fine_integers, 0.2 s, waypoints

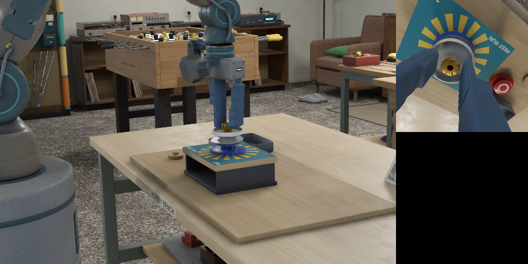R 524 3 149, 0 0 -100, -31 95 0, 35. Camera -70 -1352 460, 36 91 -22, 93 -37 -4
52422,347,14864,4948,-30997,22,3464

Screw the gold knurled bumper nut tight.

51453,-986,14864,18989,-24944,-61,3464
